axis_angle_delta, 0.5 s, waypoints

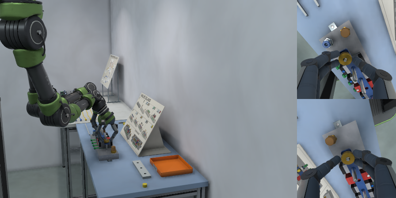R 432 187 890, 0 -1 -100, -96 29 0, 28, tips 0 -22 144, 12 22 145, -12 24 146. L 430 406 891, -1 0 -100, 81 -58 0, 27, tips 0 22 144, 12 -23 146, -12 -22 146. Base. Camera 168 -1431 1453, 29 94 -21, 96 -29 0

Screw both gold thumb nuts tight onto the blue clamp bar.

right position: -0.1 0.1 0.0; rotation: 0.01 0.00 1.00 55.9; gripper: 3.2; thumb: 0.0 -0.2 0.1; index: 0.0 0.1 0.0; middle: 0.0 0.0 0.0
left position: 0.0 0.2 0.0; rotation: 0.00 0.00 1.00 53.9; gripper: 3.2; thumb: 0.0 0.3 0.1; index: 0.0 -0.1 0.1; middle: 0.0 -0.2 0.0
base: 0.0 0.0 0.0
